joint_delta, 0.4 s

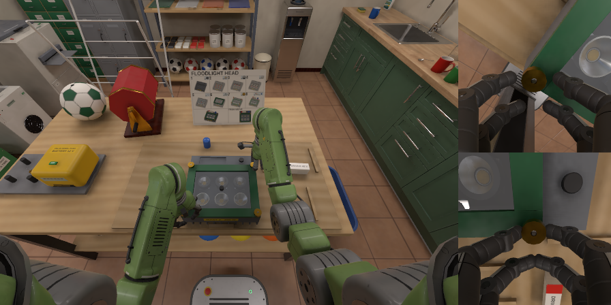R joints -9 18 27 71 113 156 122, 563 -122 120, 0 0 -100, 100 0 0, 20, tips 17 -19 146, 18 18 146, -18 5 141, -18 -5 141. L joints -9 -59 85 84 125 142 -102, 341 154 120, 0 0 -100, 56 -83 0, 39, tips 19 27 146, 18 -28 147, -18 -18 145, -18 18 145. Torso joints 799. Base. Head 0 52. Camera 109 0 779, 62 0 -79, 0 -100 0

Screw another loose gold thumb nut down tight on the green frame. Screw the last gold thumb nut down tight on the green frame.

R500498506499494508501485t501532483i496457472m500474484r500526483 L500507495510480526480501t500501500i500500500m500491501r500509501 T498 B500500500
